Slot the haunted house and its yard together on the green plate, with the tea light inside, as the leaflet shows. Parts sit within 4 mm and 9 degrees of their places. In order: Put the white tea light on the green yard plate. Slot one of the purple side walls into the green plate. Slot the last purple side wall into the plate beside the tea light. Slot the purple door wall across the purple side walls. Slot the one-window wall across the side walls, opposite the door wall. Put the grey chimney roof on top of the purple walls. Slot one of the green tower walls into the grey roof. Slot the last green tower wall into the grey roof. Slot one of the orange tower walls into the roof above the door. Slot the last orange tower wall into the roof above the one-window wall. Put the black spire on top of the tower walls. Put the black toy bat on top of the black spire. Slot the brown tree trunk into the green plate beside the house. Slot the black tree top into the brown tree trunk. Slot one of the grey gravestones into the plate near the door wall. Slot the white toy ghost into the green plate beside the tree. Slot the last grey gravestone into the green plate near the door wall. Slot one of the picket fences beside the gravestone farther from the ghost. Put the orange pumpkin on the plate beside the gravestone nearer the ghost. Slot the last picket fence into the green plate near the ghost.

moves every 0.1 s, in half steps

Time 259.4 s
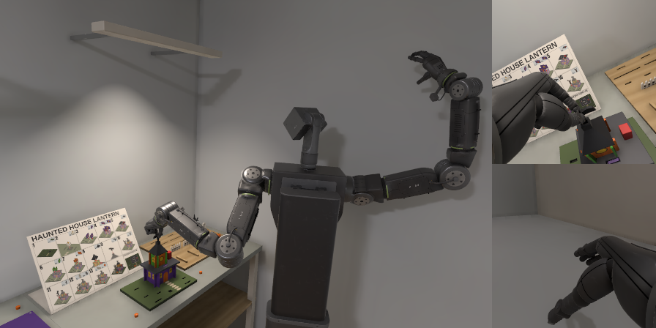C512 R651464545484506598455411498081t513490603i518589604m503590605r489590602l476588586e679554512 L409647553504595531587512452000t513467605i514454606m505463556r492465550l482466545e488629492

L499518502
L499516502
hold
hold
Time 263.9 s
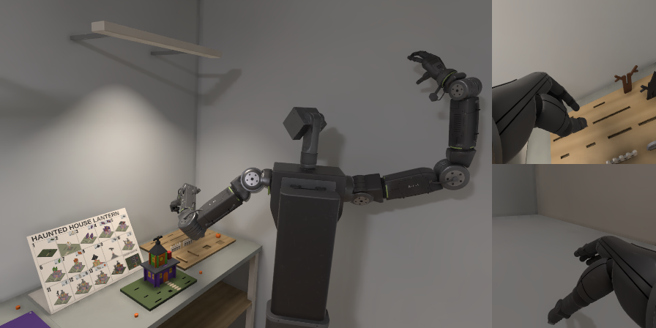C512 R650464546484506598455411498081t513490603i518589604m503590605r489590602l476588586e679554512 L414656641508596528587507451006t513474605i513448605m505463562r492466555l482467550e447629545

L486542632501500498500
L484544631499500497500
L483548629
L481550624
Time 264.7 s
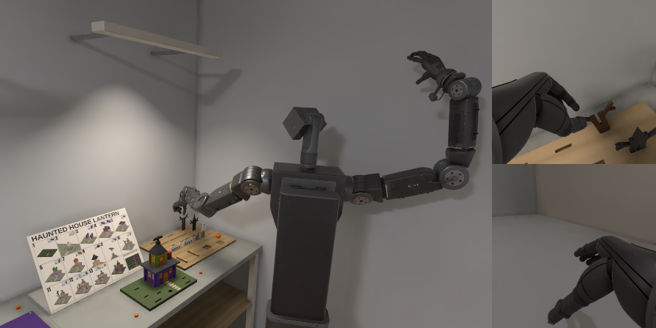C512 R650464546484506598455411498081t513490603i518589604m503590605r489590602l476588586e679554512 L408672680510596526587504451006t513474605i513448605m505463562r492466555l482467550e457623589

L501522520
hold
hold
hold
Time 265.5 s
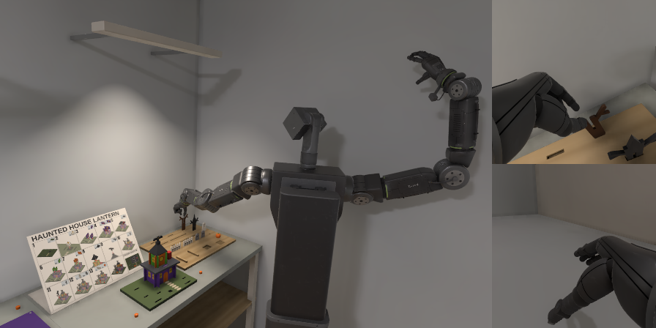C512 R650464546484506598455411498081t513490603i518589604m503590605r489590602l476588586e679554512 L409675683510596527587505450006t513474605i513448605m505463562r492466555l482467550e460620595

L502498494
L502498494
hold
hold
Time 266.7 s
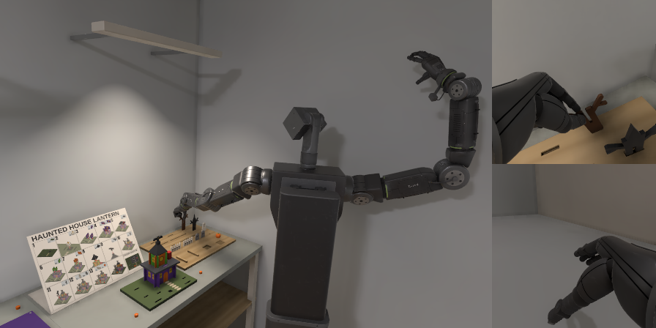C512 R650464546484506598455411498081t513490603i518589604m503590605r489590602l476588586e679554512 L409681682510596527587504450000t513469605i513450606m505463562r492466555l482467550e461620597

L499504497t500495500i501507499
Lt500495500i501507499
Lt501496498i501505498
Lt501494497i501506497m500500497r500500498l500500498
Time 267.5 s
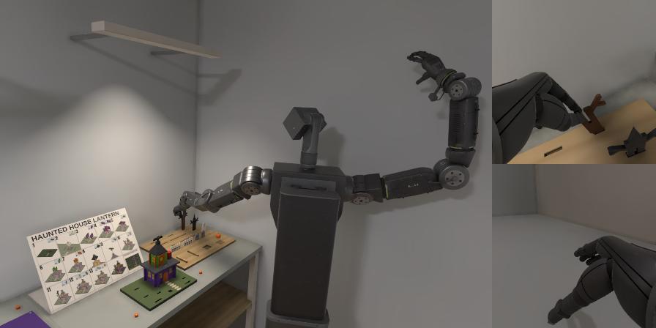C512 R650464546484506598455411498081t513490603i518589604m503590605r489590602l476588586e679554512 L408678682510596527587505450000t512466604i514454606m505463558r492466552l482467547e460621595

L466434447t501494499i501507498
L453436422r499499499l500499499
L443440404
L439446391t502493498e433488387
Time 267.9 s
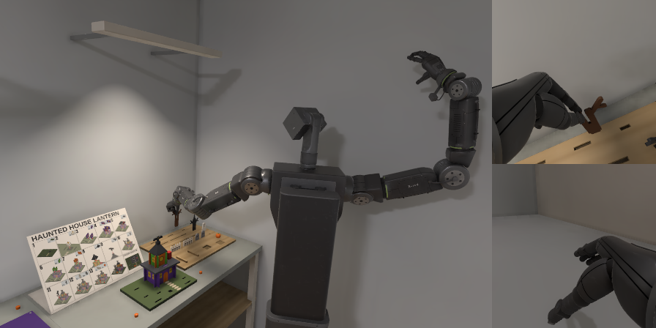C512 R650464546484506598455411498081t513490603i518589604m503590605r489590602l476588586e679554512 L401669671510596527587505451000t512467605i514454606m505463557r491466551l482466546e451623580

L441452385
L443458382t502492497i501508497
L447462380r500500499
L449466376m500500499l500500499
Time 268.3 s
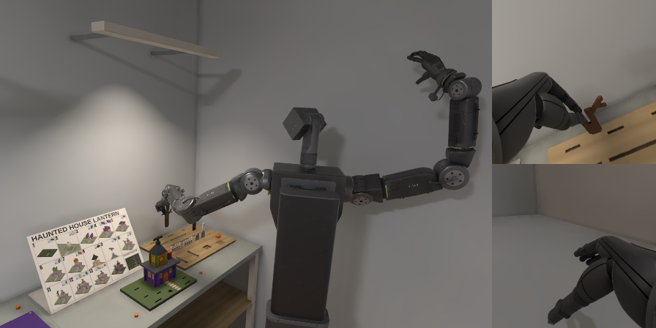C512 R650464546484506598455411498081t513490603i518589604m503590605r489590602l476588586e679554511 L392662652510596527587505450000t512467605i514455606m505463557r491466551l482466546e442620561

L451470373r500499499
L456474369
L458476366
L464480365
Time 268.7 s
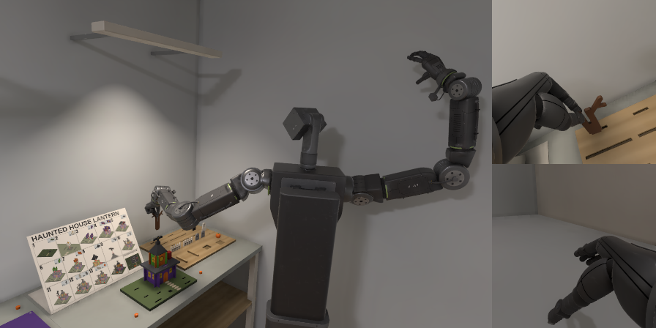C512 R650464546484506598455411498081t513490603i518589604m503590605r489590602l476588586e679554511 L384656628510596527586505450000t512467605i514454606m506463556r491465550l482466545e441620544

L468482362
L473484361502500501500
L479486360
L486490360e536504409
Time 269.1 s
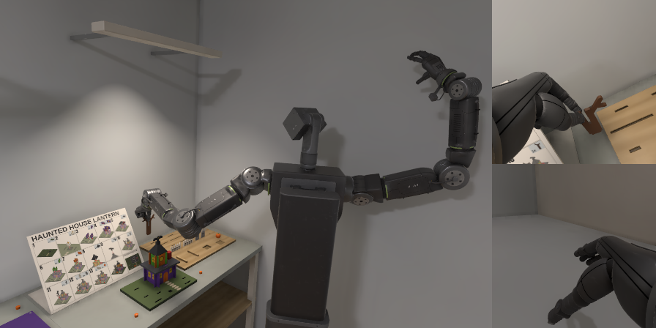C512 R650464546484506598455411498081t513490603i518589604m503590605r489590602l476588586e679554511 L380653605510596528586506450000t512467605i514454606m506463556r491465550l482466545e445622529

L492492359
L497496357
L503498359
L509500361
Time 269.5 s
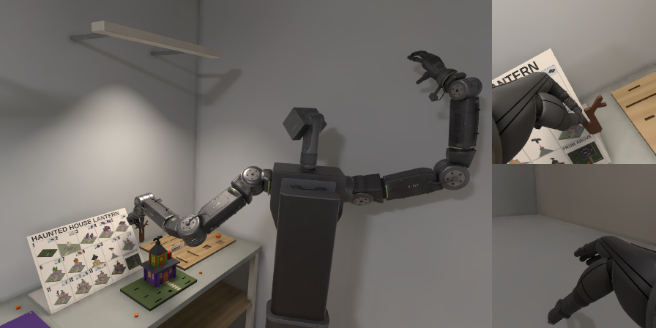C512 R650464545484506598455411498081t513490603i518589604m503590605r489590602l476588586e679554511 L379652585510596528586506450000t512467605i514454606m506463556r491465550l482466545e452622514

L513502363e559510436
L519504364e564520446
L525510366
L531516368
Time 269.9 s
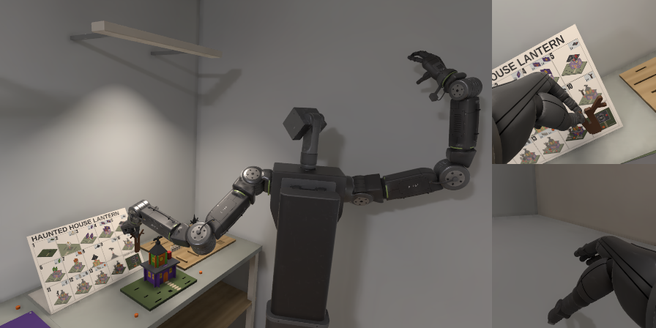C512 R650464545484506598455411498081t513490603i518589604m503590605r489590602l476588586e679554511 L382653561509596528586506450000t512467605i514454606m506463556r491465550l482466545e462625504

L533522371t503492498
L536530375
L536538385499500502500
L529550411t502493498i501506498
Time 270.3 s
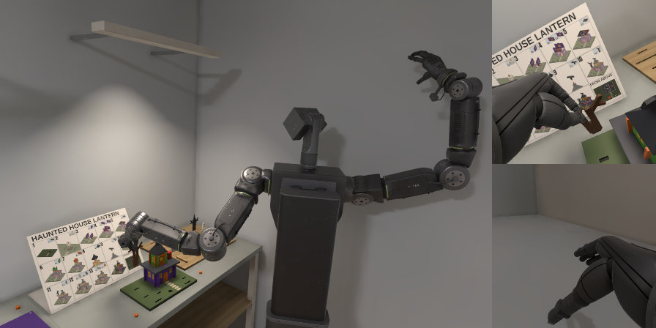C512 R650464545484506598455411498081t513490603i518589604m503590605r489590602l476588586e679554511 L388658538509596528586507450000t513467605i514455606m506463556r491465550l482466545e474626496

L522560440
L512576470m500500501l501500501
L506586487r500501501
L501582498
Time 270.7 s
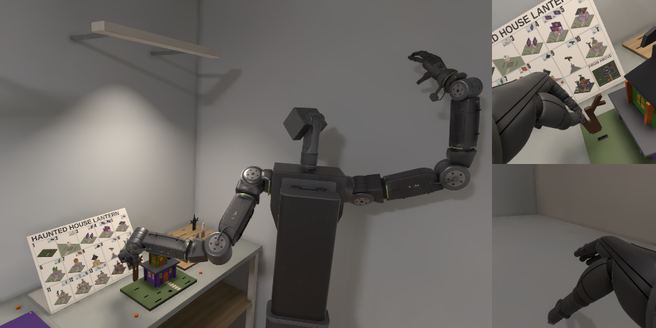C512 R651464545484506598455411498081t513490603i518589604m503590605r489590602l476588586e679554511 L390669532509596528586507450000t513467605i514454606m506463557r491465550l482466546e478630496

L502568501
L501542503
hold
hold
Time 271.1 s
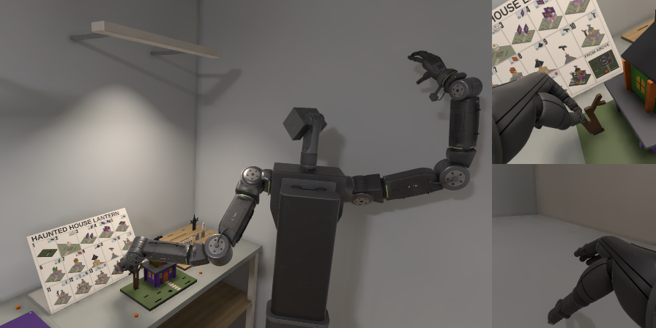C512 R650464545484506598455411498081t513490603i518589604m503590605r489590602l476588586e679554511 L390678532509596528586507450000t513467605i514454606m506463557r491466551l482466546e479632499

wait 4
L498500503
hold
L499500504
L499500504
hold
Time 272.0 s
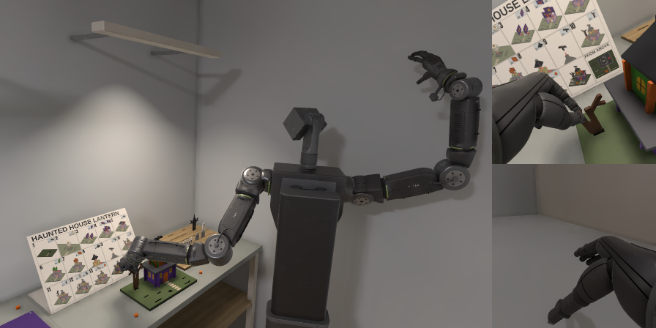C512 R650464545484506598455411498081t513490603i518589604m503590605r489590602l476588586e679554511 L390678532509596528586507450000t513467605i514454606m506463557r491466551l482466546e478632499

hold
L499502504499506497500
L498506506499510494500
L498510506
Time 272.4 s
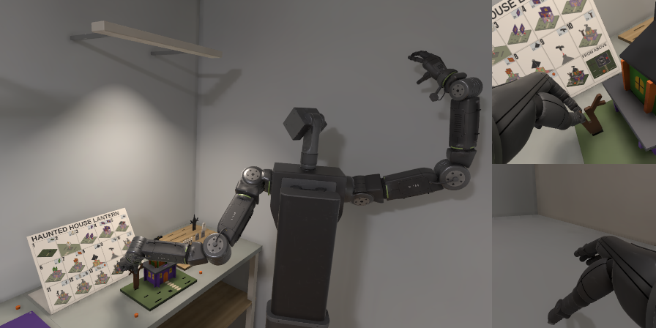C512 R650464545484506598455411498081t513490603i518589604m503590605r489590602l476588586e679554511 L390679533511596527585505447000t513467605i514454606m506463557r491466551l482466546e477632500

L498514503
L499514502
L501514503
hold
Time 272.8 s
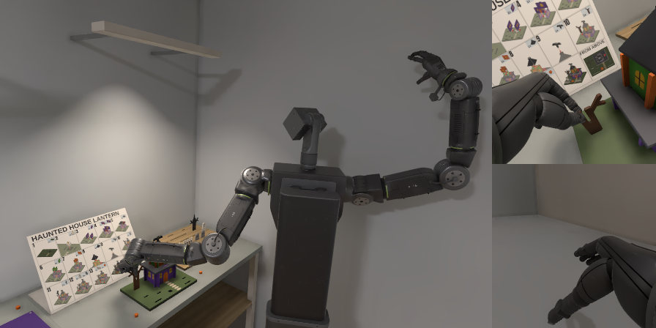C512 R650464545484506598455411498081t513490603i518589604m503590605r489590602l476588586e679554511 L390681533512596527584505446000t513467605i514454606m506463557r491466551l482466546e476632500

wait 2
L499504502
hold
Lt501493498i501507498
Lt500496499i500504499
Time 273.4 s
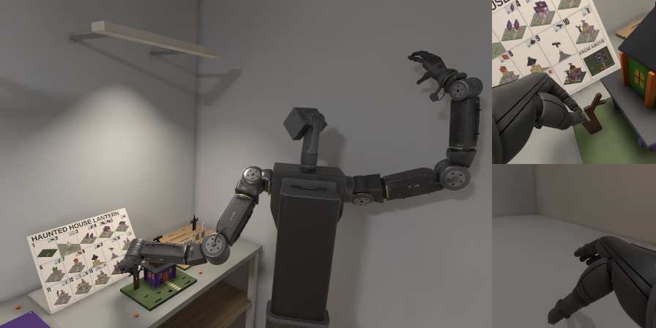C512 R651464545484506598455411498081t513490603i518589604m503590605r489590602l476588586e679554511 L390681533512596527584505446000t514467605i514454606m506463557r491466551l482466546e476632501

Lt499500500i500501500
Lt500501500i500499500
Lt500502500i500499500
Lt500502500i500498500
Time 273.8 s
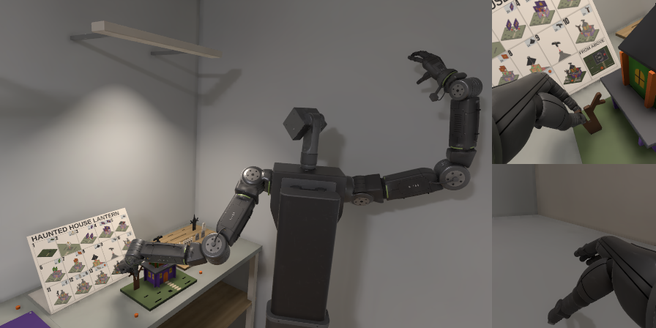C512 R650464545484506598455411498081t513490603i518589604m503590605r489590602l476588586e679554511 L390682533512596527584504446000t513468605i513453606m506463557r491466551l482466546e476633501

Lt500503500i500497500
Lt500503500
Li500499499m500500502r500500502l500500501
Lt500500499m500501503r500501502
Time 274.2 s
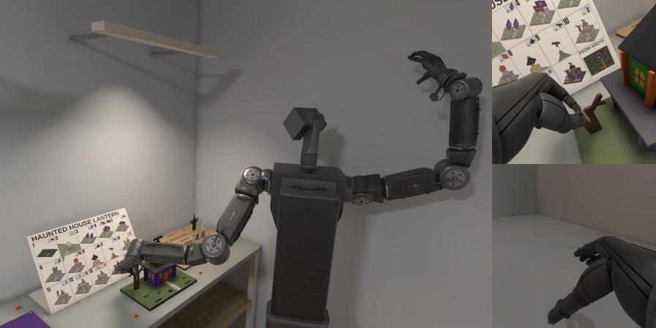C512 R650464545484506598455411498081t513490603i518589604m503590605r489590602l476588586e679554511 L390682533512596527584504446002t513471605i514451606m506463558r491466552l482466546e476633501

Lm500501503r500501503l500500502
Lt499503499i499496500m500501503
Lm500500502r500500502
Ll500500501
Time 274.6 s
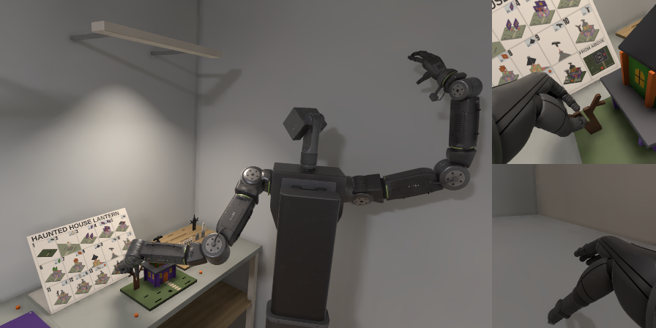C512 R650464545484506598455411498081t513490603i518589604m503590605r489590602l476588586e679554511 L390682533512596527584504446004t513473604i513449605m506464561r492467554l482466548e476633501

Lm500499501r500500501
Lr500500501
L501498503l500500501
L501496503
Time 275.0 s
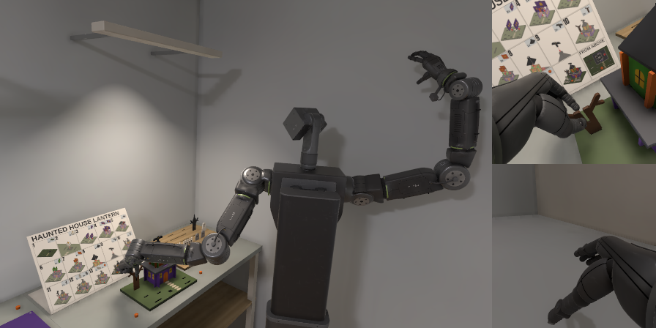C512 R650464545484506598455411498081t513490603i518589604m503590605r489590602l476588586e679554511 L390681533512596527584504446006t512474604i513447605m506463562r492467555l482466549e476633501

L499492502
L501482503l500501500
L500466507l501501501
L499448523
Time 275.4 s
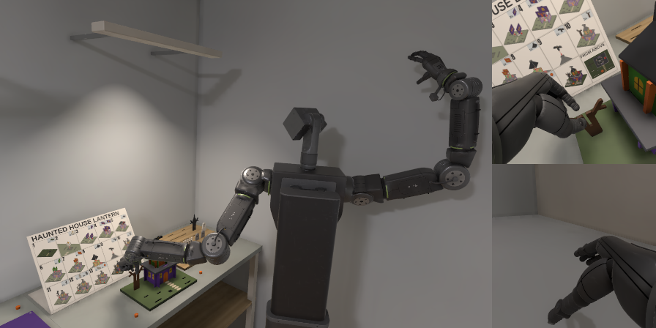C512 R650464545484506598455411498081t513490603i518589604m503590605r489590602l476588586e679554511 L390678534512596527584504446006t512474604i513447605m506463562r492467555l482467550e476632500

L494432549503500499500
L495428578504500498500
L495434604505500496500
L498446620505498496500
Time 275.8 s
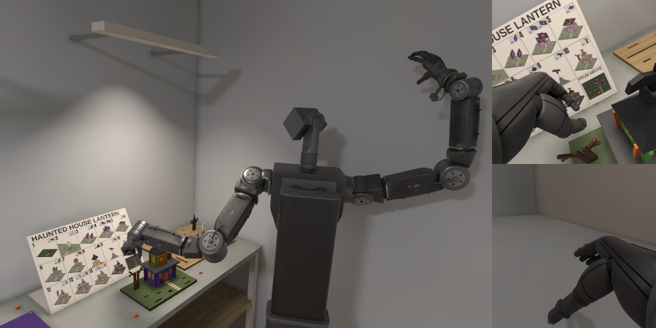C512 R650464545484506598455411498081t513490603i518589604m503590605r489590602l476588586e679554511 L389666546513595529584504446006t512474604i513447605m506463562r492467556l482467550e474630499

L499456630505498496500
L503466635505498496500
L506472638505498496500
L508478639507498497500
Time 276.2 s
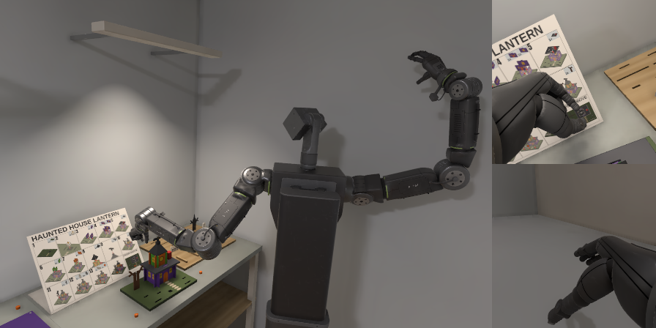C512 R650464545484506598455411498081t513490603i518589604m503590605r489590602l476588586e679554511 L390661566515594531585503447006t512474604i513447605m506463562r492467556l482467550e467630505

L510482638507500497500
L513486637507500497500
L516490637507500497500
L519494636507498497500
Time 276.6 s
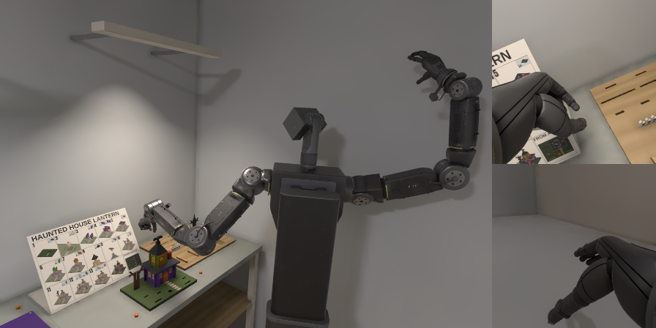C512 R650464545484506598455411498081t513490603i518589604m503590605r489590602l476588586e679554511 L392659592517592534585503448006t512474604i513447605m506463562r492467556l482467550e461633515

L523496637505498496500
L526496636506498494500
L530498634
L533500633507498497500
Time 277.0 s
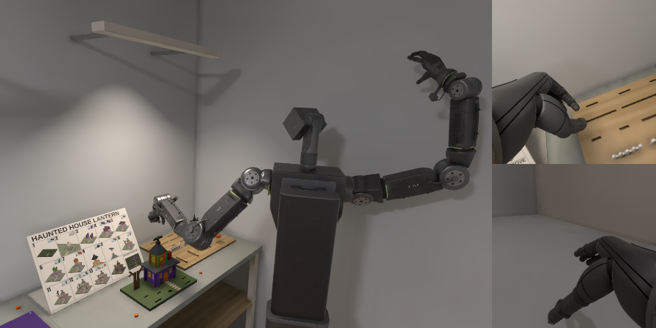C512 R650464546484506598455411498081t513490603i518589604m503590605r489590602l476588586e679554511 L396658612519591537586502449006t512474604i513447605m506463562r492467556l482467550e456635529

L535502633507498497500
L538504632508498495500
L542506630507500497500
L546510628507500497500
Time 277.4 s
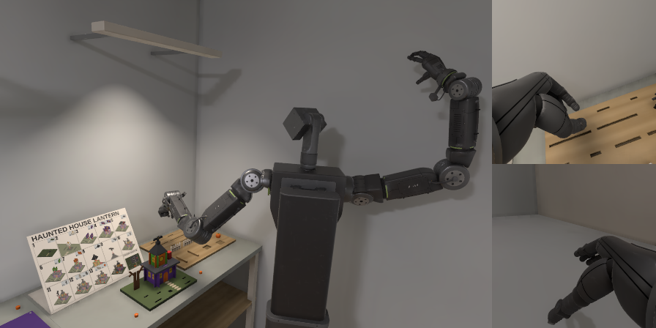C512 R650464546484506598455411498081t513490603i518589604m503590605r489590602l476588586e679554511 L403659638521589540586502450006t512474604i513447605m506463562r492467556l482467550e453636543

L549510627507500497500
L551514626507498497500
L554516626507498497500
L558518624508498495500
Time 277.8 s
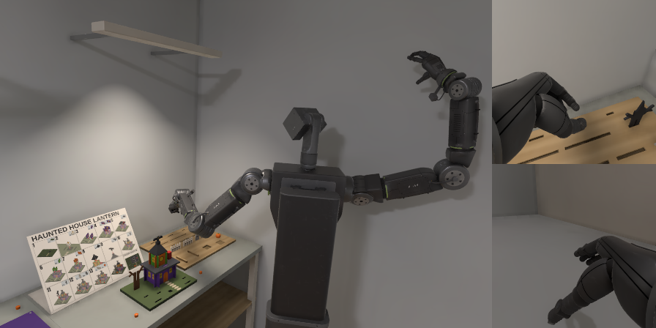C512 R650464546484506598455411498081t513490603i518589604m503590605r489590602l476588586e679554511 L410661656522587543587503450006t512474604i513447605m506463562r492467556l482467550e455637560

L562522621
L562526617505500496500
L561530609505500496500
L553532591
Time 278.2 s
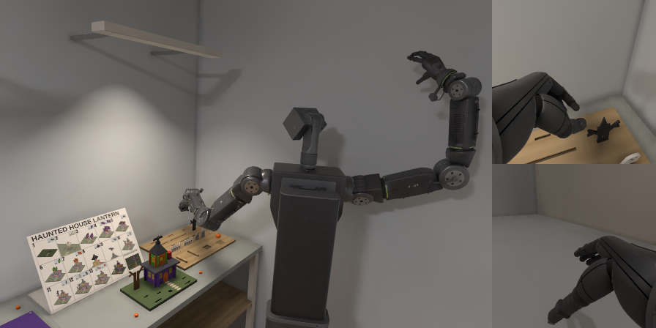C512 R650464546484506598455411498081t513490603i518589604m503590605r489590602l476588586e679554511 L420665676524586546587502451006t512474604i513447605m506463562r492467556l482467550e461636576

L542536568504500498500
L527530539
L515520517
hold
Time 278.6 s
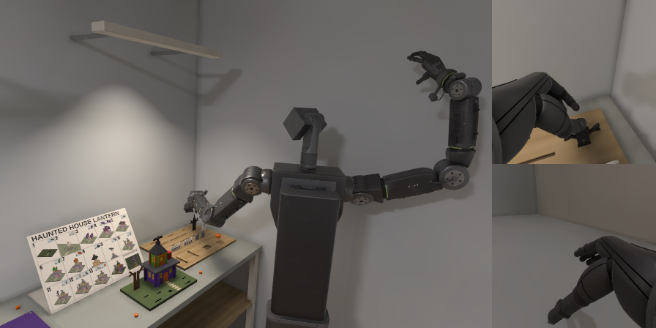C512 R650464546484506598455411498081t513490603i518589604m503590605r489590602l476588586e679554511 L426671686525585547587502451006t512474604i513447605m506463562r492467556l482467550e466635584

hold
hold
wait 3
L499498497
L499498494
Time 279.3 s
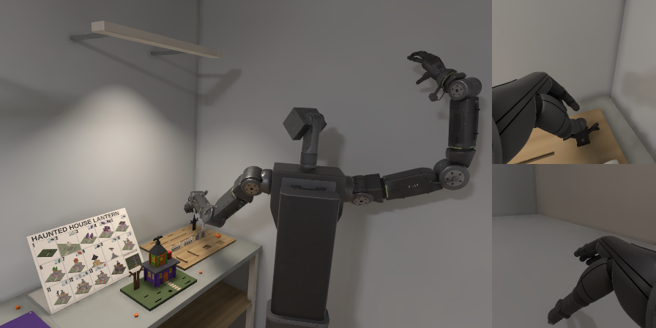C512 R650464546484506598455411498081t513490603i518589604m503590605r489590602l476588586e679554511 L426671686525585547587502451006t512474604i513447605m506463562r492467556l482467550e466635584

hold
hold
hold
hold
L499508497
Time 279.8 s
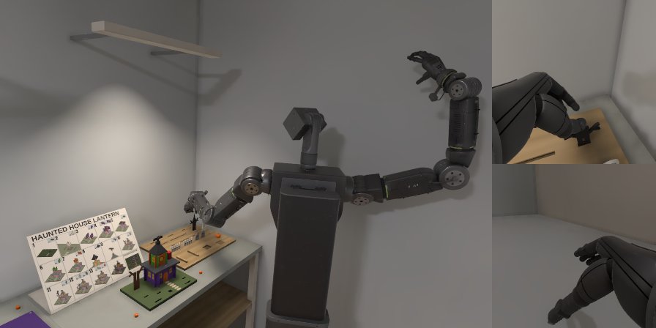C512 R650464546484506598455411498081t513490603i518589604m503590605r489590602l476588586e679554511 L426671685525585547587502451006t512474604i513447605m506463562r492467556l482467550e466636584

L499516497
L501528498
L501534498t500498500i500503500
L500530500t501496500i501505500
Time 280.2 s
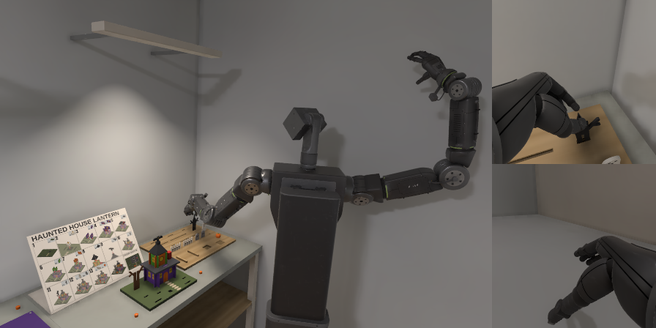C512 R650464546484506598455411498081t513490603i518589604m503590605r489590602l476588586e679554511 L426676685525585547587502451005t512473604i513448606m506463562r492467556l482467550e467636584

L498522499i501506500
L498512499t501496500i501506500
L499506497i501506500
Lt500497500i501505499
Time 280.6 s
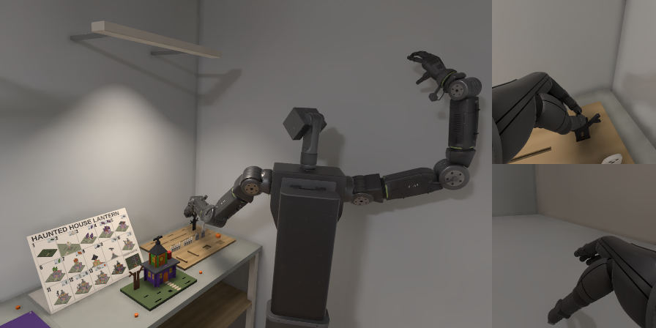C512 R650464546484506598455411498081t513490603i518589604m503590605r489590602l476588586e679554511 L426678685525585547587502451000t513469604i514454606m506463562r492467556l482467550e467636585

Lt499497500
L499496497t500497499i500504498
L499492497t501494498i501506498m500500497r500500498l500500498
L499478497t501495498
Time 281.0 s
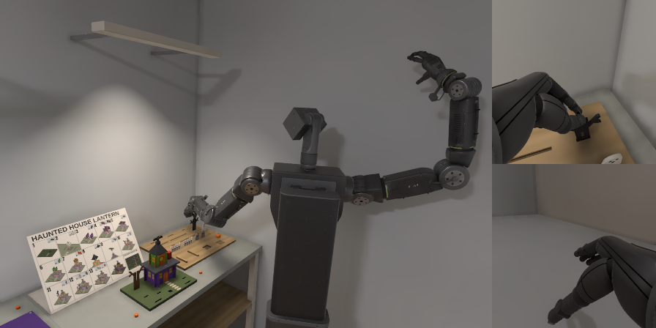C512 R650464546484506598455411498081t513490603i518589604m503590605r489590602l476588586e679554511 L426677685525585547587502451000t513469604i514456605m506463561r492467555l482467549e467636585

L497464493502498501500r500500497
L488450478500492500500m500500497l500500498
L478446457499484502500t501495498i500506498r500500498
L465444429495474504500m500500497r500500498l500500498
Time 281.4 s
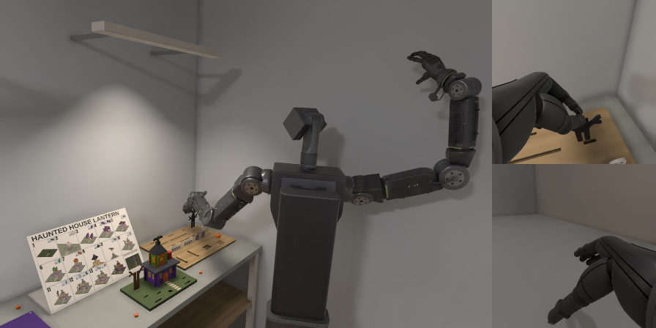C512 R650464546484506598455411498081t513490603i518589604m503590605r489590602l476588586e679554511 L423670681521585548590502456000t513469604i514456605m506463557r492467552l482467547e466637582

L456446407494466506500
L449450391494460506500
L448454385496456507500r500499499l500499499
L449460381495456508500
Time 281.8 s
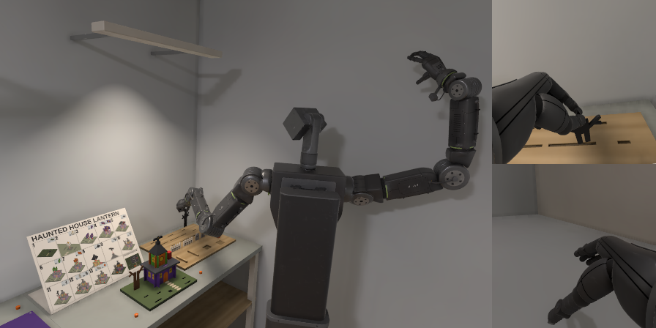C512 R650464546484506598455411498081t513490603i518589604m503590605r489590602l476588586e679554511 L415661664507587549597505477000t513469604i514457605m506463556r492466551l482466546e465641571

L451462377495456508500
L452466376496456507500e504516436
L455468375497456508500r500499499e505514437
L457472375498456506500e509514439
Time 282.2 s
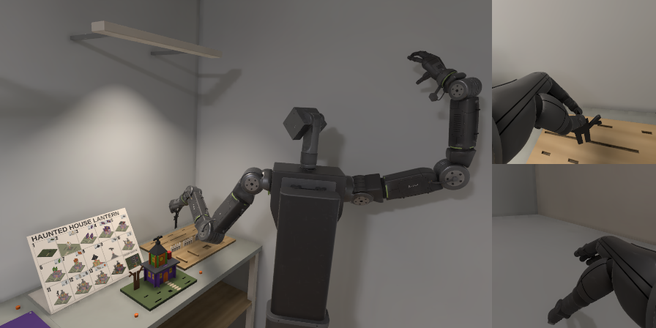C512 R650464546484506598455411498081t513490603i518589604m503590605r489590602l476588586e679554512 L407656643492588547600509502000t513469604i514457605m506463556r492465550l482466545e465645560

L460474371498458506500
L462476371498458506500
L464476372498458506500e554532483
L467478371499458504500e580540516
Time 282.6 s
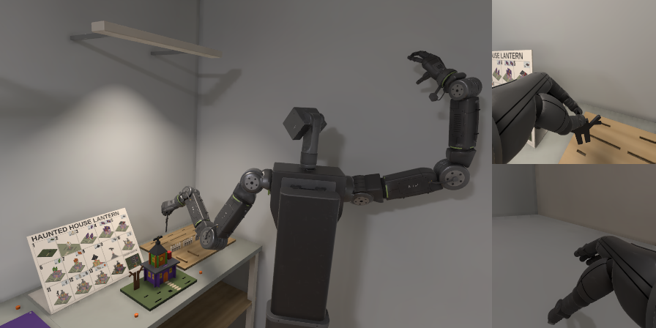C512 R650464546484506598455411498081t513490603i518589604m503590605r489590602l476588586e679554512 L400652624479587544597512523000t513469604i514457605m506463556r492465550l482466545e469648551

L471482369499460504500e589538536
L476486368501460503500e578530534
L479486367501460503500e564520527
L480488365501460503500e549514520
